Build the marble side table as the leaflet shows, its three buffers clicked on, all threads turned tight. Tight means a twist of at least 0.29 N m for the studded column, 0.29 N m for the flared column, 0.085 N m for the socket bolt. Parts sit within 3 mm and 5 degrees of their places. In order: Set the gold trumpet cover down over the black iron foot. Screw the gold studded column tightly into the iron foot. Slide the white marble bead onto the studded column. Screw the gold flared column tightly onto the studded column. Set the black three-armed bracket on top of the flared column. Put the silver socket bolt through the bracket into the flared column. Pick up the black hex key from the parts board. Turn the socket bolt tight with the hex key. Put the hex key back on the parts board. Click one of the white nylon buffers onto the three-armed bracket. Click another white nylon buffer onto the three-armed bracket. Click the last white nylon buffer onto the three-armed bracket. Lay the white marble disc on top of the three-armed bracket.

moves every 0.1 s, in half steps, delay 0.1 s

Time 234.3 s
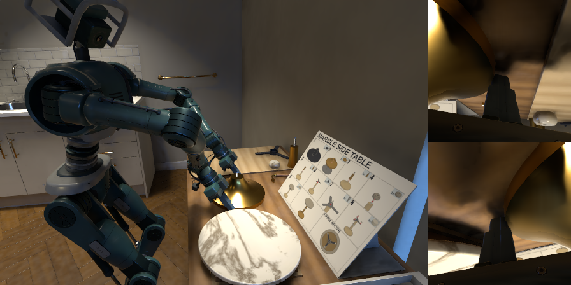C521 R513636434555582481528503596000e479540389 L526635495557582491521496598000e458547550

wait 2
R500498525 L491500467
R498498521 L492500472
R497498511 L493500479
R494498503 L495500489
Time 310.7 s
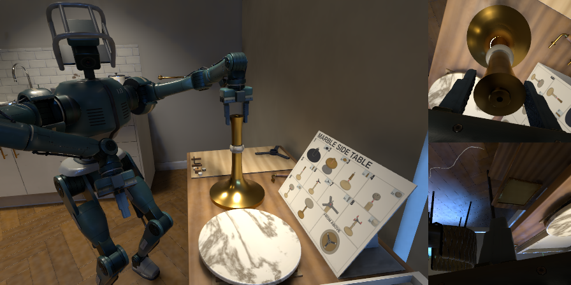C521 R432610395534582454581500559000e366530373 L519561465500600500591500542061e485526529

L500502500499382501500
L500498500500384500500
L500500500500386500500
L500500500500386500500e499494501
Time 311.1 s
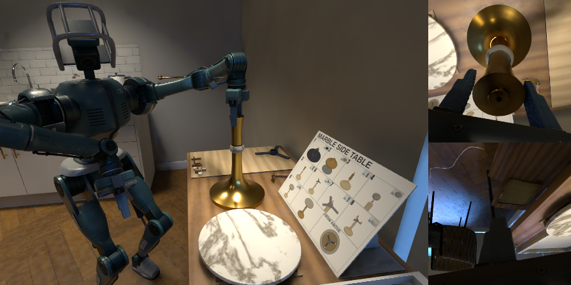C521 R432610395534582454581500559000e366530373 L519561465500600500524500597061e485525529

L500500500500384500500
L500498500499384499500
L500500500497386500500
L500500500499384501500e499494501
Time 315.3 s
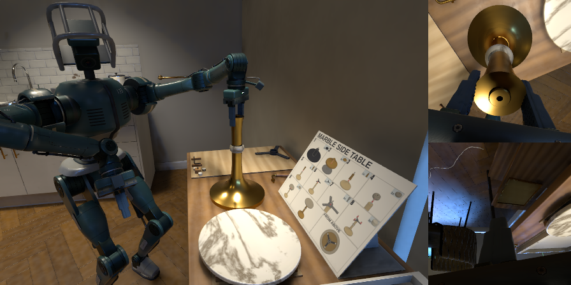C521 R432610395534582454581500559000e366530373 L519561465500600500429500429057e485527529

L500500500500532500500
L500500500500508500500
L500500500
hold
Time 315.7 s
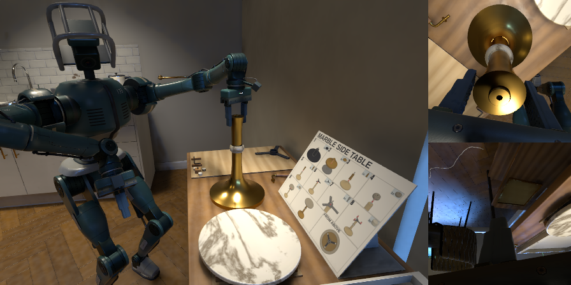C521 R432610395534582454581500559000e366530373 L519561465500600500420500440061e485527529

hold
L500500500500452500500e499496504
L500500500500402500500
L500498500500386500500
L500500500500384500500e499496501
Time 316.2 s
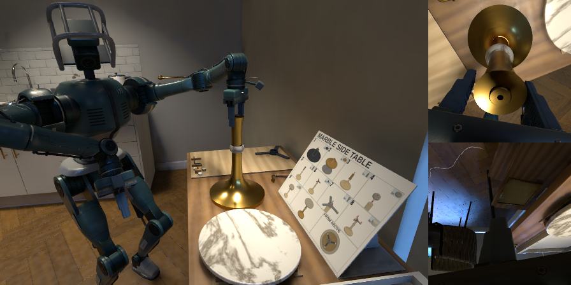C521 R432610395534582454581500559000e366530373 L519561465500600500456500410061e485527529

L500500500500384500500
L500500500500384500500
L500500500500384500500e499494501
L500500500500384500500
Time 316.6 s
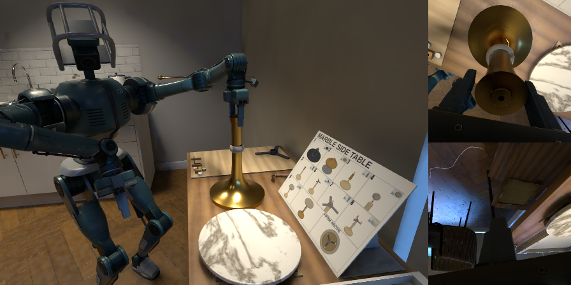C521 R432610395534582454581500559000e366530373 L519561465500600500552501415061e485526529

L500498500499384499500
L500502500500384500500
L500502500499384501500
L500500500499384501500e500494500
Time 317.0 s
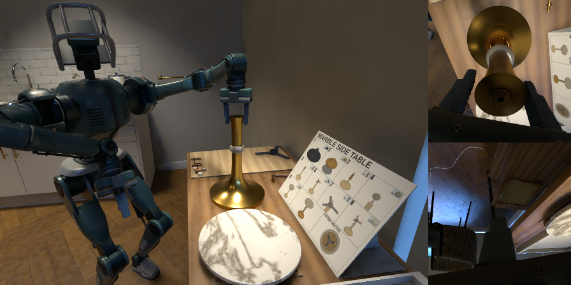C521 R432610395534582454581500559000e366530373 L519561465500600500599500487061e485527529

L500498500500384500500
L500498500500384500500
L500502500500382500500
L500502500499384501500e499492504
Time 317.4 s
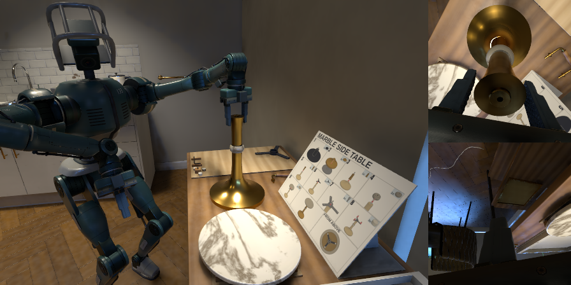C521 R432610395534582454581500559000e366530373 L519561465500600500572500569061e485526529

L500500500499384501500
L500498500500384500500
L500500500500384500500
L500500500500384500500
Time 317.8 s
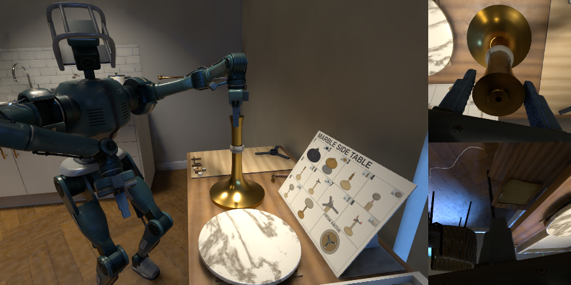C521 R432610395534582454581500559000e366530373 L519561465500600500492500600061e485525529

L500500500500382500500e499496501
L500500500499384499500
L500500500499384499500
L500500500499384501500e499494501
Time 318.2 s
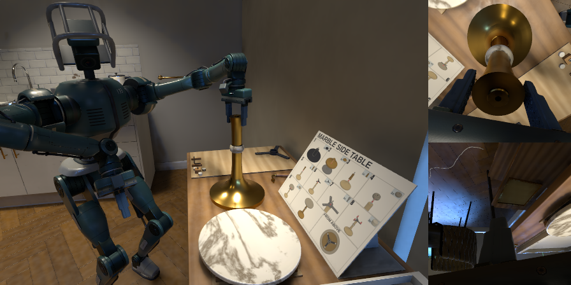C521 R432610395534582454581500559000e366530373 L519561465500600500424500565061e485525530

L500500500499382501500
L500498500500390500460
L500500500500430500460
L500502500500472500460
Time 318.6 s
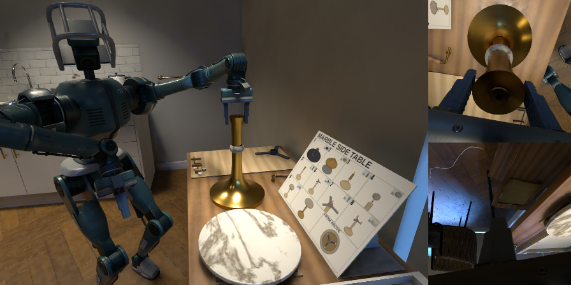C521 R432610395534582454581500559000e366530373 L519561465500600500401500485053e485524530

L500502500500492500460
L499500501500498500490
L499500501500500500490
L499500501500502500490
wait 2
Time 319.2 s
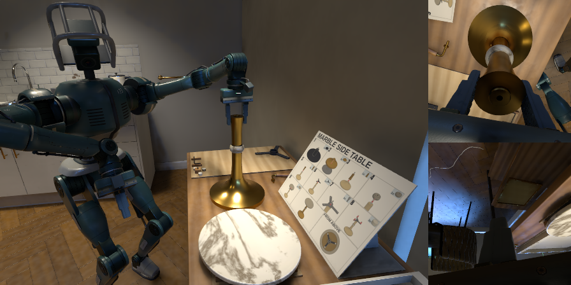C521 R432610395534582454581500559000e366530373 L519561465500600500402500481051e485524530

L499502501500550500500
L499502501500600500500e500498503
L499502501500618500500
L499502501501618499500
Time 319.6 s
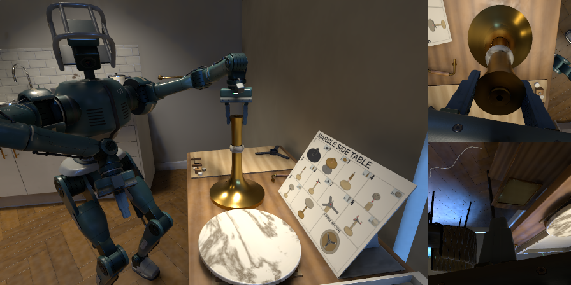C521 R432610395534582454581500559000e366530373 L519561465500600500408500539051e485524530

L499502501501618499500
L499502501500618500500e500498503
L499502501500620500500
L499502501501620499500
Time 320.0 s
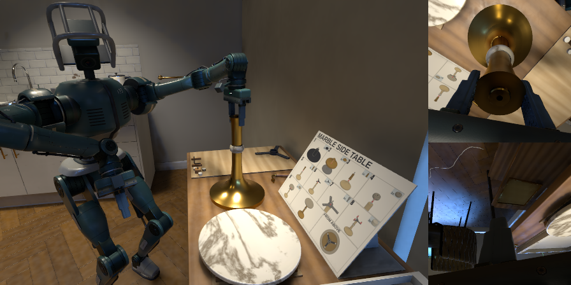C521 R432610395534582454581500559000e366530373 L519561465500600500473500596051e485525530

L499502501501618499500
L497502503500620500500
L497502503503620500500e500500500
L497502503503618500500
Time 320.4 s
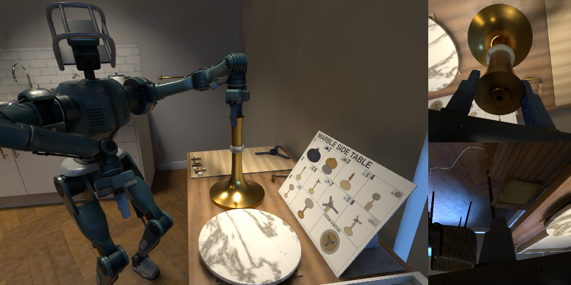C521 R432610395534582454581500559000e366530373 L519561465500600500557500582051e485526530

L497502503501618499500
L497502503501618499500
L497502503501620499500e501498499
L499502501501618499500
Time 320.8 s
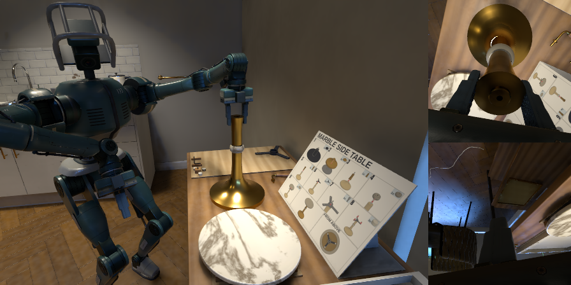C521 R432610395534582454581500559000e366530373 L519561465500600499600501507051e485526529

L499502501501618499500
L499502501501620499500
L500502503501620499500e500498503
L499502501500620497500
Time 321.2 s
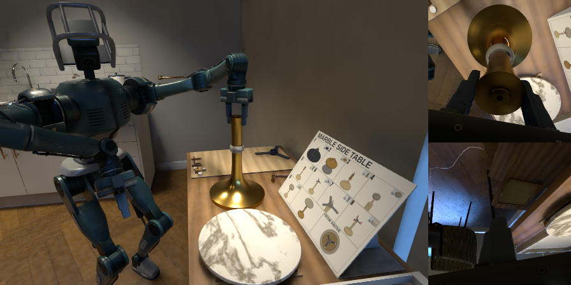C521 R432610395534582454581500559000e366530373 L519561465499600500568500427051e485526529

L499502501500618497500
L499502501500618500500
L499502501500620500500e500498503
L499502501500620500500
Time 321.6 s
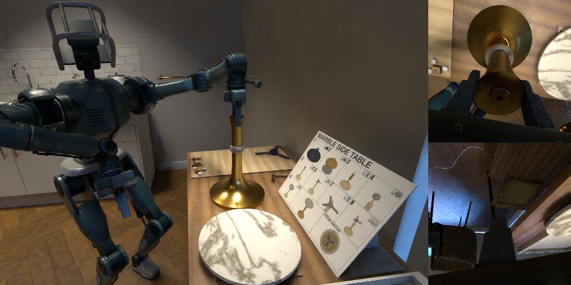C521 R432610395534582454581500559000e366530373 L519561465500600500486500401051e485527529

L499502501500618500500
L499502501500610500510
L499502501500572500500
L500500500500532500500
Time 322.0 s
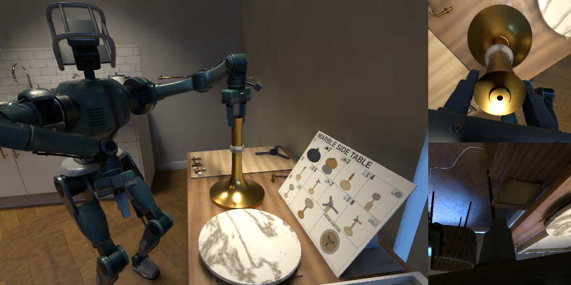C521 R432610395534582454581500559000e366530373 L519562465500600500423500437061e485528529

L500500500500510500500
L500500500
hold
hold
hold
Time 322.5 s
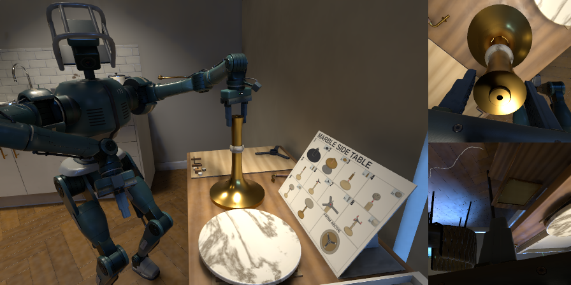C521 R432610395534582454581500559000e366530373 L519562465500600500420500440061e485528529

hold
L500500500500450500500e499490501
L500500500500402500500
L500498500500386500500
L500500500500384500500
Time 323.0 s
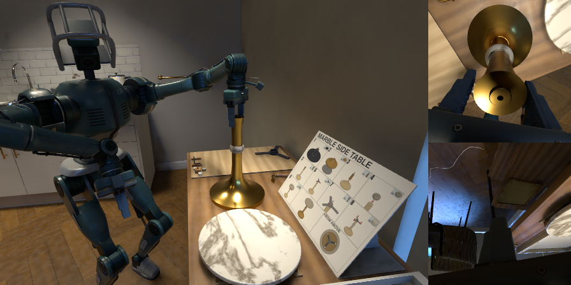C521 R432610395534582454581500559000e366530373 L519562465500600500467500406061e485527529

L500500500500384500500
L500500500500382500500e499498504
L500500500500384500500
L500500500500384500500
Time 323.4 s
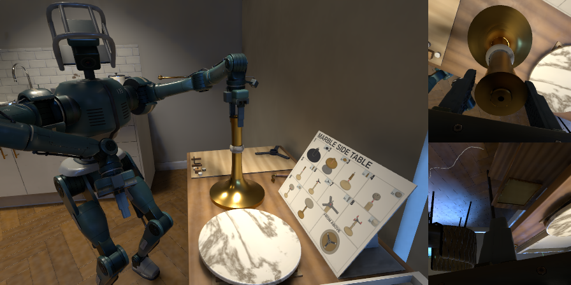C521 R432610395534582454581500559000e366530373 L519562465500600500552500415061e485527529

L500500500500384500500e499496501
L499500499500384500500
L500500500500384500500
L500500500499384501500e499494504
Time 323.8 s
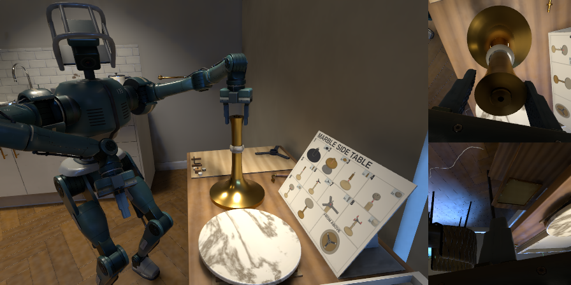C521 R432610395534582454581500559000e366530373 L519562465500600500599500487061e485527529

L500500500497384500500
L500500500500384500500
L500502500500384500500
L500500500500382500500e499496501
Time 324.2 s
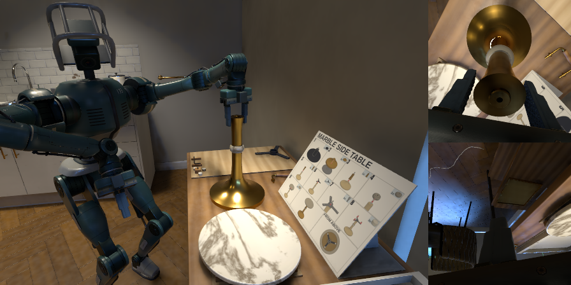C521 R432610395534582454581500559000e366530373 L519562465500600500572500569061e485526530

L500500500499384501500
L500498500499384501500
L500500500500382500500e499496501
L500500500500384500500
